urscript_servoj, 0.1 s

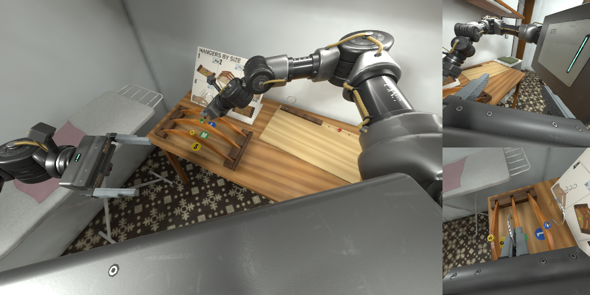R joints 92 30 -104 109 -36 -23 -69, 588 -49 190, 46 52 -72, 75 -66 0, 3. L joints 35 63 -31 142 -35 31 -107, 299 131 347, -20 -97 -12, -98 21 -6, 110. Torso joints 781. Base. Camera 118 -16 643, 52 -12 -84, -22 -97 0
servoj([1.6063, 0.5252, -1.8151, 1.9092, -0.6354, -0.3938, -1.2050]) # right
rq_move(247) # right
servoj([0.6129, 1.0966, -0.5379, 2.4846, -0.6110, 0.5469, -1.8657]) # left
rq_move(0) # left
set_torso([0.781])
set_base([0.000, 0.000, 0.0000])

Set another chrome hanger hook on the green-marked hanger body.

servoj([1.5952, 0.4850, -1.8095, 1.8535, -0.6295, -0.3841, -1.2146]) # right
rq_move(254) # right
servoj([0.6142, 1.0953, -0.5380, 2.4874, -0.6113, 0.5439, -1.8634]) # left
set_base([0.000, 0.000, -0.0004])
